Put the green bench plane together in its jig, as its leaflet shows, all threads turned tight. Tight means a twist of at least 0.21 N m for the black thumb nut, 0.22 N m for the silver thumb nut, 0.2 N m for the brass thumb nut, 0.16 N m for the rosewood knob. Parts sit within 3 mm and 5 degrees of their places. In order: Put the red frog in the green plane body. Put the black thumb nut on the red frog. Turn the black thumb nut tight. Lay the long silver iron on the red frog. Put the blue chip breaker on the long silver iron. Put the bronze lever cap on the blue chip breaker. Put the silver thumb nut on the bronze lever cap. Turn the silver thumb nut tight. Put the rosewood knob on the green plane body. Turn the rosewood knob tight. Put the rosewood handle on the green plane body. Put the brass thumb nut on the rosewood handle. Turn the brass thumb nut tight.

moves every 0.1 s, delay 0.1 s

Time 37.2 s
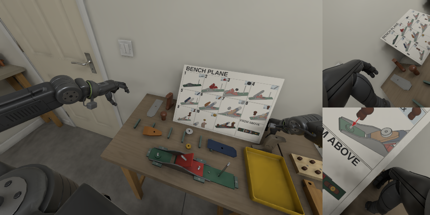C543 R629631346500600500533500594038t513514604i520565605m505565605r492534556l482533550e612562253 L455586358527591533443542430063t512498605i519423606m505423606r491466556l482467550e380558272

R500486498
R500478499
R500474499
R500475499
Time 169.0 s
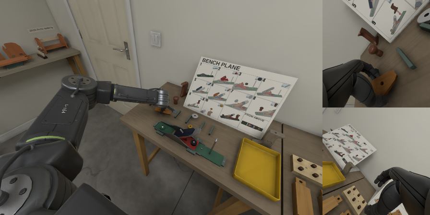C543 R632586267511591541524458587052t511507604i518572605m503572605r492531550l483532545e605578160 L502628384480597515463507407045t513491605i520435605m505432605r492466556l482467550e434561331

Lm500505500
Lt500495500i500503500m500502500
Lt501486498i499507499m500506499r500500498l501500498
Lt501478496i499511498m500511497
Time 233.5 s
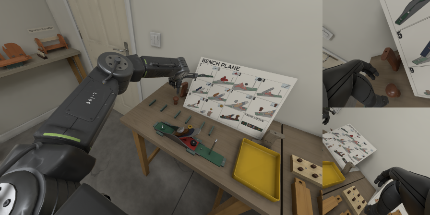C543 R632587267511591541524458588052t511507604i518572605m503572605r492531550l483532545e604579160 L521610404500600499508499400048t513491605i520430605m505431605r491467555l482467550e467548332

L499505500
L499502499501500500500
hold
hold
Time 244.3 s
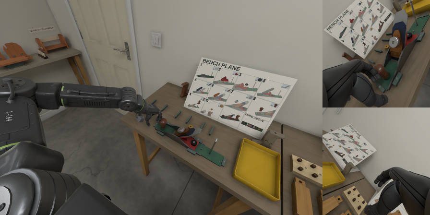C543 R633586268511591541524458587052t511507604i518572605m503572605r492531550l483532545e606578160 L491619354500600499417500444036t513489605i519441605m504438605r492467555l483467550e405553314

L520502509i500489501
L524501497i501488500m501497500
L524500486i502488500
L521499476i502493500
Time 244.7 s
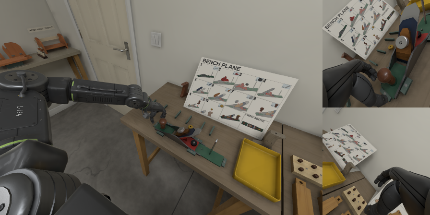C543 R632586267511591540524458588052t511507604i518572605m503572605r492531550l483532545e605578160 L497619355500600499418499443045t513488605i519428605m505433605r492467555l483467550e411551318

L514499472i502499500
L505500473i501504500
L496501476i500506500m501505500
L487501482i500505500m501507499
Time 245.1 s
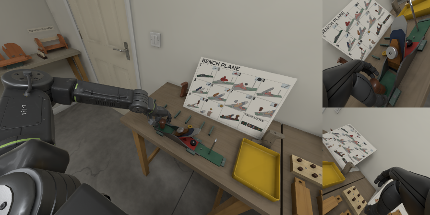C543 R632587267511591541524458588052t511507604i518572605m503572605r492531550l483532545e605578160 L500619347500600500418500443047t513489605i520430605m506428606r492467555l483467550e411552319

L479500490m500508499
L475500501m499508499
L473501512i500501500m498507499
L476501523m497506499
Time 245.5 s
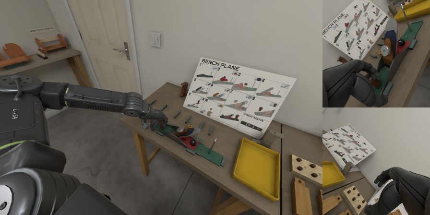C543 R632587268511591541524458587052t511507604i518572605m503572605r492531550l483532545e605578161 L494619345500600500417500444041t513489605i520433605m509437604r492467555l483467550e404553315

L482502530m496501500
L492504532m497496501
L503504529m497494502
L513502520i500491501m499495501
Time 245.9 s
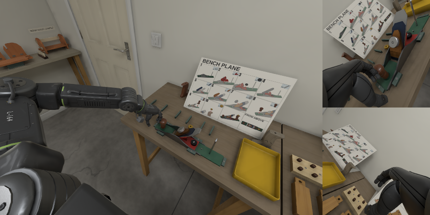C543 R633586268511591541524458587052t511507604i518572605m503572605r492531550l483532545e606578161 L491619354500600499417500444037t513488605i519442604m505437605r492467555l483467550e405553315

L520501509i500488502m500497501
L524501496i501487501m501498500
L524500485i502487501
L520500476i502493500
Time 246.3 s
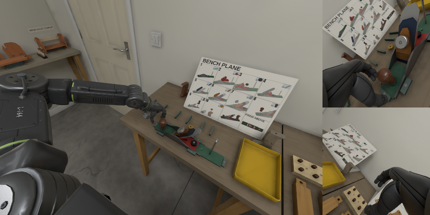C543 R632586267511591540524458588052t511507604i518572605m503572605r492531550l483532545e605578160 L497620355500600499418499443046t513488605i519427605m505433605r492467555l483467550e410552318

L514499473i502500500
L505500473i501504500
L496501476i500506500m501505500
L486501483i500505500m501507500
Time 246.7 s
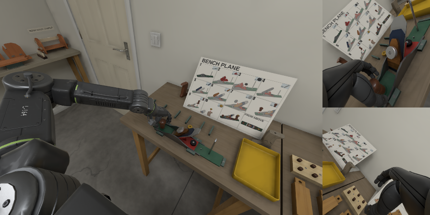C543 R632587267511591541524458588052t511507604i518572605m503572605r492531550l483532545e605578160 L500619347500600500418500443047t513489605i520430605m506428606r492467555l483467550e410553319

L479500491m500508499
L475500502m499508499
L473501512i500501500m498508499
L476501523m496507499
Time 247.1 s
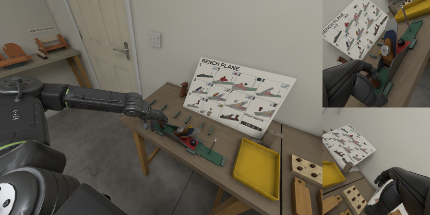C543 R632587268511591541524458587052t511507604i518572605m503572605r492531550l483532545e605578161 L494619345500600500417500444042t513489605i520433605m509436605r492467555l483467550e404554315

L481502531m495502499
L492504532m496496501
L503504529i499496500m497494501
L513503519i499491501m500495501
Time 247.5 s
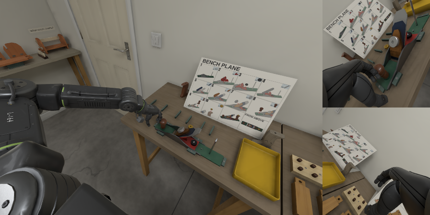C543 R633586268511591541524458587052t511507604i518572605m503572605r492531550l483532545e606578160 L491619354501600500417500444037t513489605i519442604m504437605r492467555l483467550e405554314

L520502509i500488501
L524501496i501487501e518494514
L524500486i502488500m501499500
L520499476i503495500
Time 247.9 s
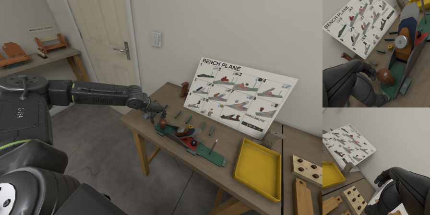C543 R632586267511591540524458588052t511507604i518572605m503572605r492531550l483532545e605578160 L497620354500600499418499443046t513488605i519427605m505433605r492467555l483467550e410553318

L513499473i502500500
L504500473i501504500
L496500476i500506500m500505500
L486500483m500507500
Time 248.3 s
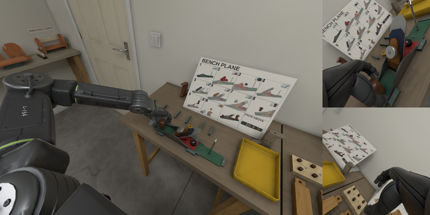C543 R632587267511591541524458588052t511507604i518572605m503572605r492531550l483532545e605578160 L500620347500600500418500443047t513489605i520430605m506428606r492467555l483467550e410553319

L479500491m500508499
L474501502m499508499
L473501513i500501500m498508499
L476501524m497507499
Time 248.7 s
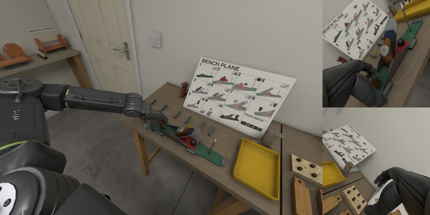C543 R632587268511591541524458587052t511507604i518572605m503572605r492531550l483532545e605579161 L494620345500600500417500444041t513489605i520433605m509437605r492467555l483467550e404555315

L482502531m496501500
L492504532m497495501
L504504528m497494502
L513503519i500491501m499495501e517494514
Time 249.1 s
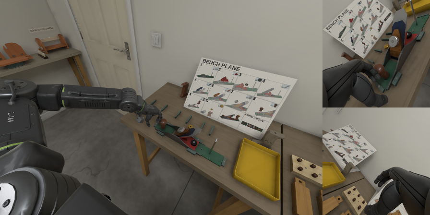C543 R633586268511591541524458587052t511507604i518572605m503572605r492531550l483532545e606578160 L491620354500600499417500444037t513488605i519442604m504437605r492467555l483467550e405555314

L520502509i500488502m501497501e520493516
L524501497i501486501m501498500
L524500487i502485501m501499500
L518500485i502490500
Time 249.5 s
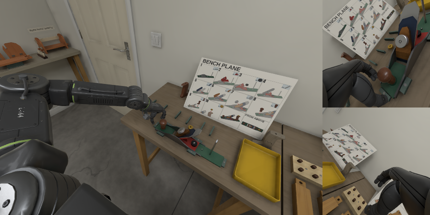C543 R632587267511591540524458588052t511507604i518572605m503572605r492531550l483532545e605578159 L497621355500600499418499443045t513488605i518428605m505433605r492467555l483467550e411553318

Li502498500
Li501504500
Li501507500
Li500506500
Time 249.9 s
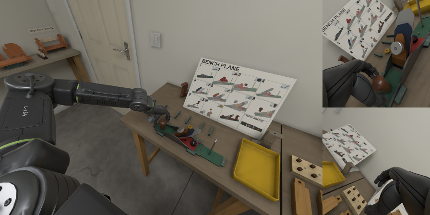C543 R632587267511591541524458588052t511507604i518572605m503572605r492531550l483532545e605579160 L499621353500600500418500443046t513489605i520430605m505431606r492467555l483467550e412553320

hold
L501500500i499503500m500503500
L503500502m500503499
L505500503i500503500m500503499
Li500503500
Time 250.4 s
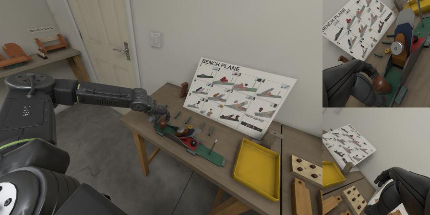C543 R632587267511591541524458587052t511507604i518572605m503572605r492531550l483532545e605579160 L500621353500600499418499443043t513489605i520433606m505433605r492467555l483467550e413553321

Li500501500m501500500
Li500499500m500499501
hold
hold
L499500500500501500500t500495500i500505500m500505500
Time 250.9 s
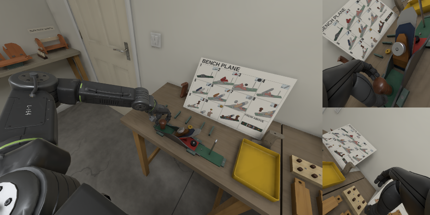C543 R632587267511591541524458587052t511507604i518572605m503572605r492531550l483532545e605579160 L501621354500600499418499443043t513489605i520433606m505433606r492467555l483467550e413553321

L499501500
L499501500500502500500t500495500i500506500m500506500
Lt500495500i500506500m500506500
L499500499500502500500t500499500i500501500m500501500
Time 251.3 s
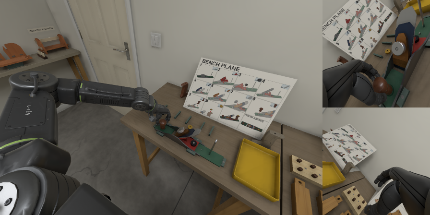C543 R632587267511591541524458588052t511507604i518572605m503572605r492531550l483532545e605579160 L501621354500600499417499445033t513484605i520438606m505439606r492467555l483467550e413553321

L499500499500504500500t500491498i499504499m500504498r500500499l500500499
L498500498500517500500t501483496i499508498m500507497r500500498l500500498
L498500499500530500500t501478494i499511497m500510496r500500497
L499500500500541500500t501480495l501500498
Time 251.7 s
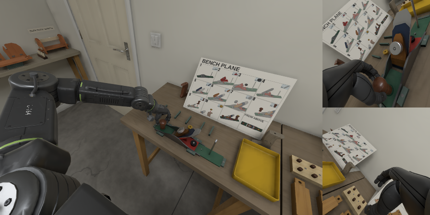C543 R632587267511591541524458588052t511507604i518572605m503572605r492531550l483532545e605579160 L501621354499600499409499458031t513482604i520438605m505439605r492467553l482467548e413553321

L499500500500545500500i499513497m500512496r500500498l501500498
L499500500500547499500t501480495r500500498
L499500499500547499500r500500498l500500498
L499500499499547499500r500500498l500500498e523511513
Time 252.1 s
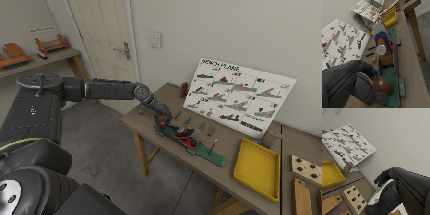C543 R632587267511591541524458587052t511507604i518572605m503572605r492531550l483532545e605579160 L501621354499600500400499509030t513482604i521438605m506439605r492467551l483467546e417556323

L499500499499547499500
L499500499499547499500r500499498l500499498
L499500499500547499500e537506516
L499500499500547500500
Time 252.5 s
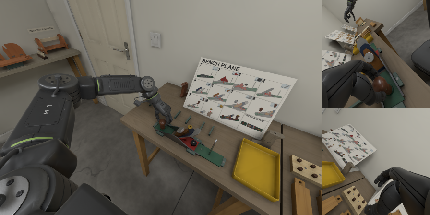C543 R632587267511591541524458587052t511507604i518572605m503572605r492531550l483532545e605579160 L501621354500600500420500559030t513482604i521438605m506439605r492466548l482466544e426559328

L499500500500544500500e541496514
L499500500500532500500r499499499l500499499
hold
hold
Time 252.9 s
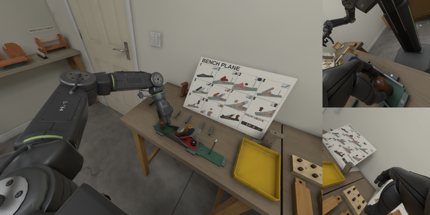C543 R632586267511591541524458587052t511507604i518572605m503572605r492531550l483532545e605578160 L501621354500600500450500586030t513482604i521439605m506439605r492465548l482465543e436557331

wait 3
Lt501490498i499506499m500506499r500499500
Lt499500500i500501500m500501500r500500499
Lt500501500i500499500m500499500r500501500
Lt500501500i500499500m500499500r500501500
